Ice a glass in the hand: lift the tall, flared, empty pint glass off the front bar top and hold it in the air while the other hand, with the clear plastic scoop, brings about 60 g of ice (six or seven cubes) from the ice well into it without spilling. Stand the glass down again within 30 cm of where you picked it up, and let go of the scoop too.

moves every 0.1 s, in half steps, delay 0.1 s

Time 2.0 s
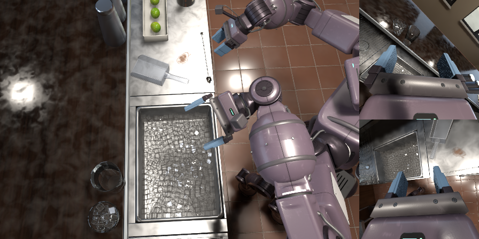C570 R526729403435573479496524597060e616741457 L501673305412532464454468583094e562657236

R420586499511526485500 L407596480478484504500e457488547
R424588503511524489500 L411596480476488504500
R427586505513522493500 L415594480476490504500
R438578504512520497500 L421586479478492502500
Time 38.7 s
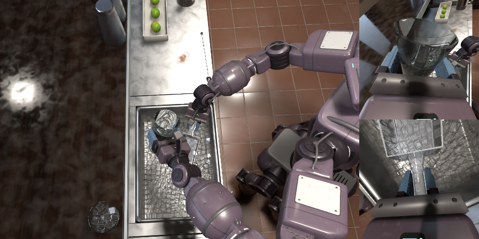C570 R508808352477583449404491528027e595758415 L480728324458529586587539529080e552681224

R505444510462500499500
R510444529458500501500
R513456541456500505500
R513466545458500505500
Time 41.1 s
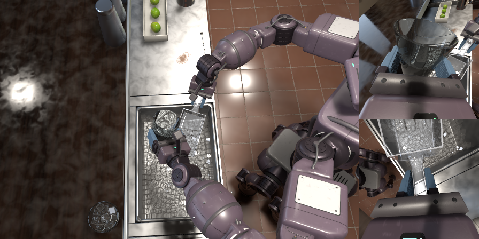C570 R513772366482586452404496529027e593737430 L480729324458530586587539529080e552681224

R504520502475500508500 L502496496
hold
L500500500
hold
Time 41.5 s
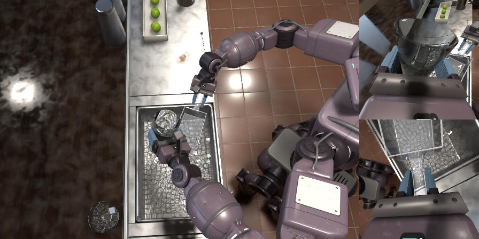C570 R513776367478576438405496530027e600749435 L480728324458529586587539529080e552681224

hold
L502498500
R500498498 L502498500
hold
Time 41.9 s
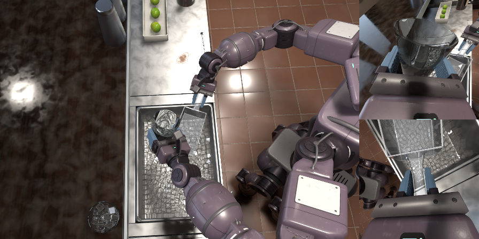C570 R513777367478576438405496530027e600749434 L480728324458529586587539529080e552681224

hold
hold
hold
R522492505494502498500
R543482515488504495500
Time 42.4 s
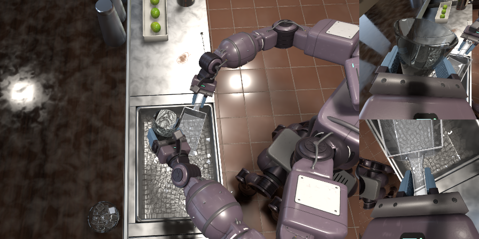C570 R513777366478576438405497530027e601750436 L480728324458529586587539529080e552681224

R560464528484508495500 L502498500500500502500
R562448534480512495500
R549432539480514499500
R533420542480516503500
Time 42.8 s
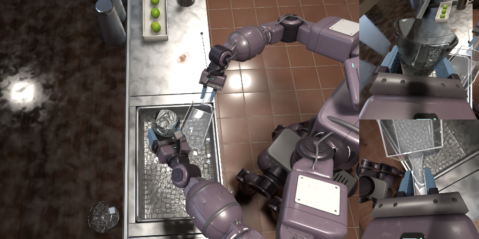C570 R524770371477571433406503535027e609752445 L480728324458529586587539529080e552681224

R515410545481516509500
R501410544485516511500
R487410541487516513500
R477412537489516515500
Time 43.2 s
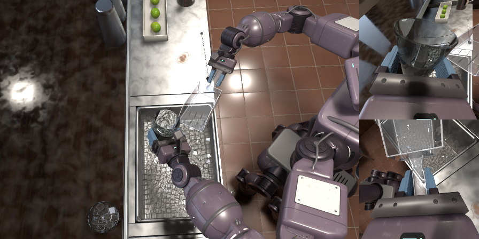C570 R528753381465561429411503546027e616749454 L480728324458529586587539529080e552681224

R476422532491514515500
R478438525493510514500
R487466513495506508500
R496486506
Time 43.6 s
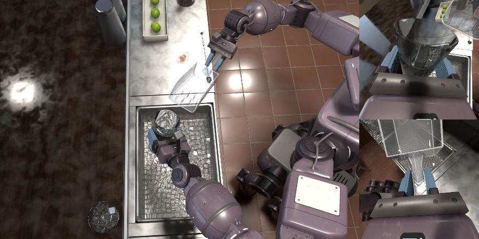C570 R523736388452552429416497555027e617744456 L480728324458529586587539529080e552681224

hold
hold
hold
hold
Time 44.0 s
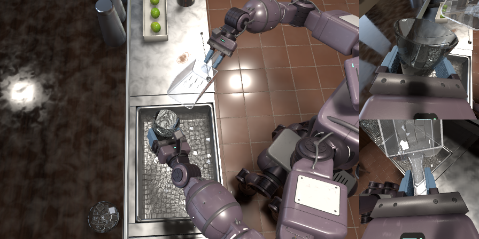C570 R523735389452552430417497555027e617744456 L480728324458529586587539529080e552681224

hold
hold
hold
hold
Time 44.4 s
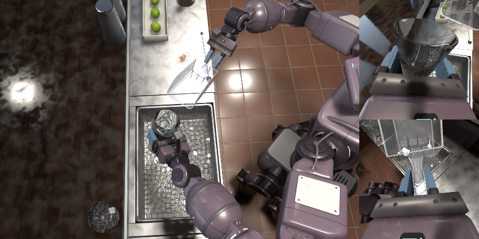C570 R523735388452552430417497555027e617744456 L480728324458529586587539529080e552681224

hold
Re505476512
Re508454523
R502498502e510444523
R502500502e509448519
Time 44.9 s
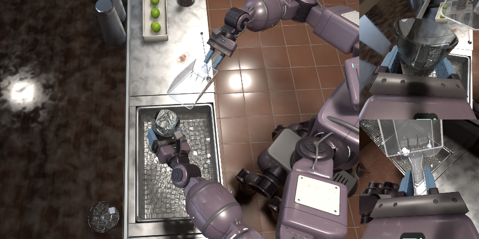C570 R523736388452552430417497555027e618739459 L480728324458529586587539529080e552681224

R498488502504502504500e503450514
R496474502511502509500
R492456499519504513500
R490442497525506518500
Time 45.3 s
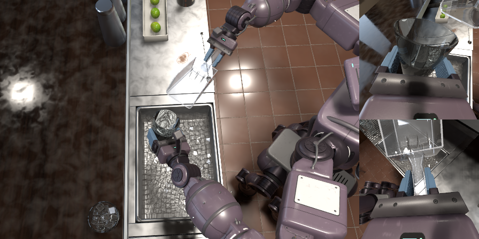C570 R521731389448555435418489556027e618726462 L480728324458529586587539529080e552681224

R488434497529506520500
R488434497529506520500
R489438491531506518500
R489440483533506518500
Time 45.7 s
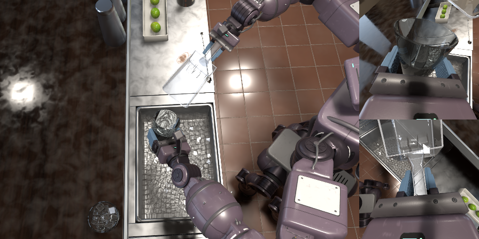C570 R519720388439559448423469555027e616715461 L480728324458529586587539529080e552681224

R490442471533504516500
R492450465533502514500
R493452461533502512500
R493452461533502512500
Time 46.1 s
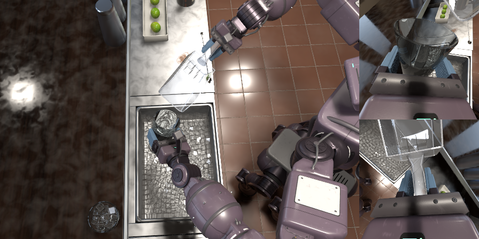C570 R517709382431564465429448546027e612700456 L480728324458529586587539529080e552681224

R492454465529502510500
R494460474524502506500
R495464480518500499500
R493464485517500493500
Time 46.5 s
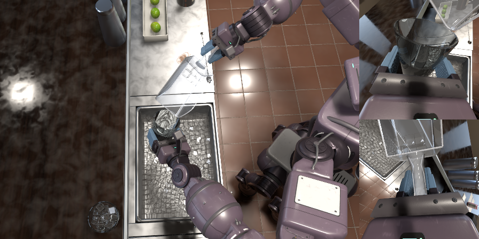C570 R515701376428566480432436535027e608688447 L480728324458529586587539529080e552681224

R493464485517500491500
R495462488517500491500
R495464488515500491500
R493466485515500491500
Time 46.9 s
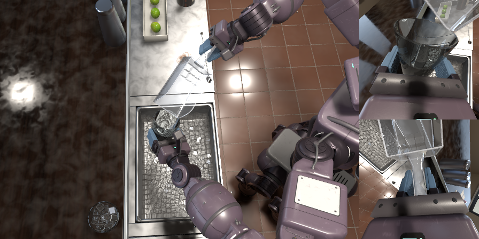C570 R513692373433574489426437526027e604677437 L480728324458529586587539529080e552681224

R491468483515500491500
R489466481517502491500
R491468481517502491500
R491468481515500491500
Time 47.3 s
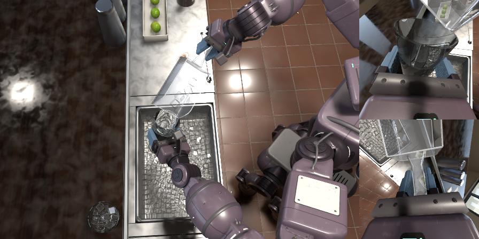C570 R511686369440580499422441519027e601671426 L480728324458529586587539529080e552681224

R489470481515500493500
R487470481515500493500
R489472479517500491500
R489472479517500491500
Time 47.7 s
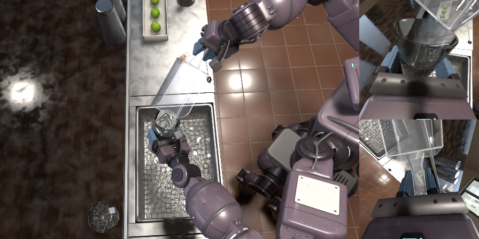C570 R509681366444583507418444513026e599667417 L480728324458529586587539529080e552681224

R493482485510502495500
R498492494
R500498502500500500500
hold
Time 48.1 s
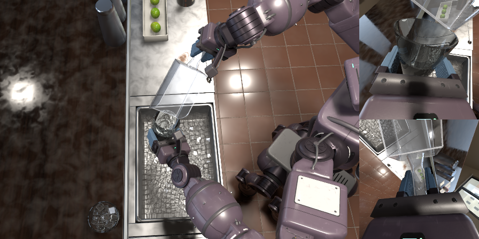C570 R507678363448584512416446509026e598664408 L480728324458529586587539529080e552681224

hold
R509476511
R518460525500502500500
R521472540496510500500
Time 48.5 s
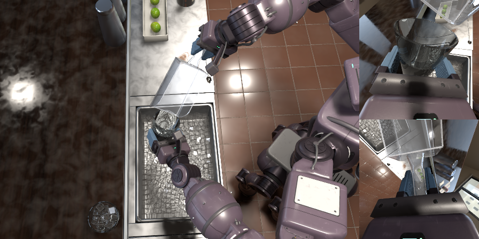C570 R508675365448584512416446509026e598664408 L480728324458529586587539529080e552681224

R515510541490522499500 L498494500500498500500
R503556540486532499500 L480484495498492498500
R498590536484538499500 L462470493496484494500
R496596530484538501500 L449458488497478492500
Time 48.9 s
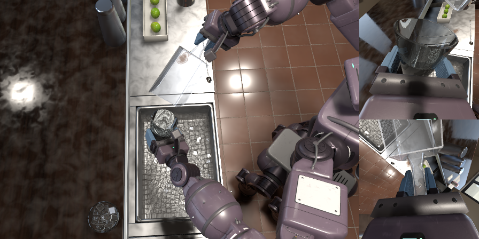C570 R511681373451586516419448527026e600664415 L477726323455531584587538532080e552680224

R496588526484534501500 L443454486497474492500
R494584524484532501500 L441452484496472494500
R492586526484534501500 L441454484498472494500
R492586528484534501500 L441454484498470494500
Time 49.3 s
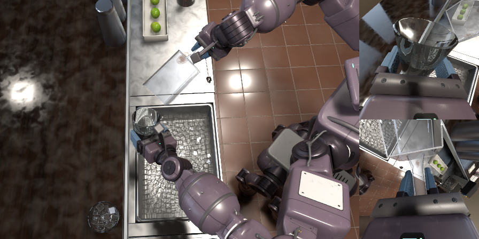C570 R509702379455588518431453556026e598674423 L464717320441537572580534549080e551670232

R492592530484536503500 L437452480498468494500
R490600531482538505500 L435450478498464494500
R486608533479538507500 L435456478500462496500e491462547
R484608533479538509500 L435460478502462496500e485474541
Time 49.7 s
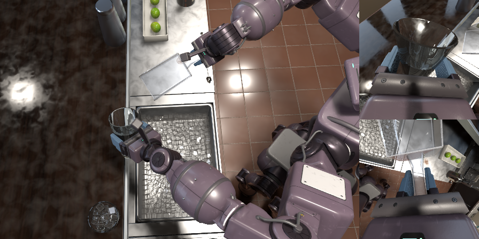C570 R508720385458589519448459575026e596682427 L452709316428540557569531565080e550662239

R482606531479540511500 L438464472502462498500
R480604531481540511500 L444466470502462500500
R478604533481538511500 L448476468504462502500
R476604534481536513500 L448482468506462502500e468532496
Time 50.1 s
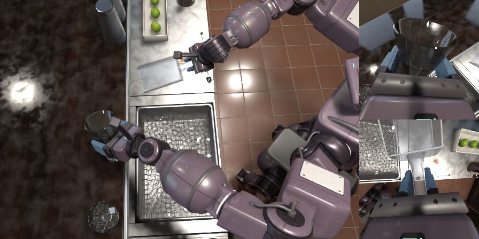C570 R504742391458589519475468591026e595695432 L439702311416541536549529582080e547659246

R472604534479536517500 L454488467506464504500e468536496
R472602534481536519500e496564506 L460488467506464506500e468538496
R470600534481536521500 L464494467507464511500e464544492
R466596532482534523500 L466500466509464511500
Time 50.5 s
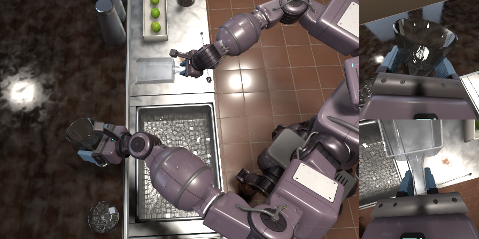C570 R498764399453586519504481598026e593709434 L429700304408537514525527593080e540666245

R464592532484532525500 L472510464509464513500
R464584532486530525500 L476512466507464513500e472536504
R468570524489522521500 L482516467509466515500e477522512
R477556516491516517500 L486516465509468517500
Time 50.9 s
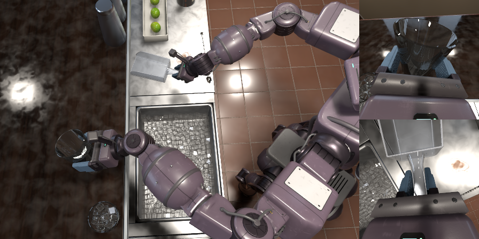C570 R490784405444580521529495596026e592724432 L423703297405528491497522598080e533676244

R487544511495510512500 L490522463509468519500
R494540506498506506500 L492528465509468519500
R498538504 L496532468509468521500
R498536504 L498534468509470521500
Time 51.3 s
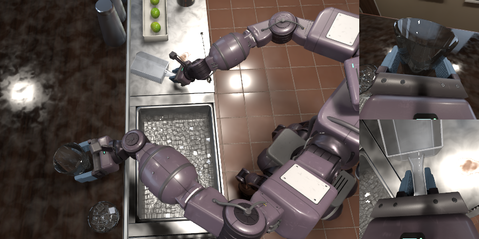C570 R487793407440577523536500593026e592732429 L420708289406517470472513595080e529677249

R500524500 L502536470507474521500
R500508498 L504534474507478519500
L503530482505484514500
L503530488503488508500
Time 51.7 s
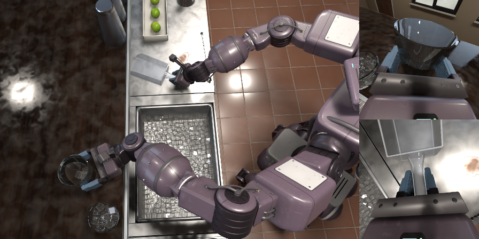C570 R487798407440577523536500593026e592736427 L421715283411506454454502589080e526676257

L503530492502494504500
L502530496
L500530498
L500528502
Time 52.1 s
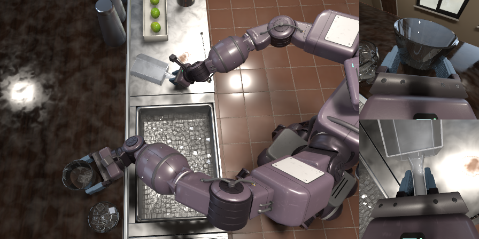C570 R487798407440577523536500593026e592736427 L421722281413504451451500587080e523677261

L500518500
L502506500
hold
L502502498500498500500
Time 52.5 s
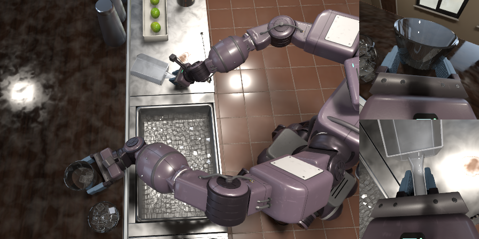C570 R487798407440577523536500593026e592736427 L421725282413504451451500587080e522677264

R500500500502500502500
hold
hold
R500498500498500500534 L500504498500500500515
